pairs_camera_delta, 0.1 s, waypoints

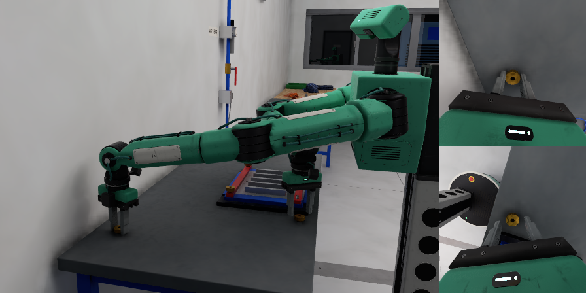R 244 194 1252, -1 97 23, -95 6 -31, 52. L -283 229 1154, -2 97 24, 83 15 -53, 30. Base. Camera 1356, 1 -97 -23

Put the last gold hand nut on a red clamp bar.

R: position x=-2 y=+20 z=+4 rotation rx=-0.3 ry=+0.1 rz=+0.0 grip=+10 | L: position x=+0 y=+0 z=+0 rotation rx=-0.2 ry=+0.6 rz=-0.2 grip=-14 | base forward=+0 left=-1 turn_left=+0.0
